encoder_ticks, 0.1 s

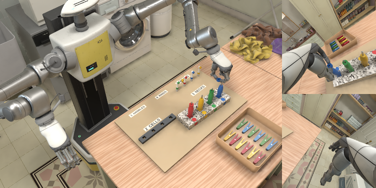R joints 47 96 -19 100 -95 81 -148, 553 -453 249, 0 0 -100, 98 -17 0, 104, tips 9 -10 133, 25 112 135, 7 113 135, -11 113 131. L joints 110 74 -112 109 72 -46 67, 720 308 174, 5 0 -100, -100 1 -5, 8, tips 17 -32 122, 18 -64 124, 7 -48 73, -11 -45 65. Torso joints 620. Base. Camera 1128 -572 1076, -51 45 -73, 70 71 -6
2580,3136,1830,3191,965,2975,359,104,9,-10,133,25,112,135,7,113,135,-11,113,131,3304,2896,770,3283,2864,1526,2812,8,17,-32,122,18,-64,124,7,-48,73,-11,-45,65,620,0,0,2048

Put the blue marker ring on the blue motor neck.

2581,3136,1830,3191,965,2976,358,104,9,-10,133,25,112,135,7,113,135,-11,113,131,3288,2895,766,3257,2864,1544,2791,0,17,-35,121,19,-61,123,7,-48,73,-11,-45,65,620,0,0,2048
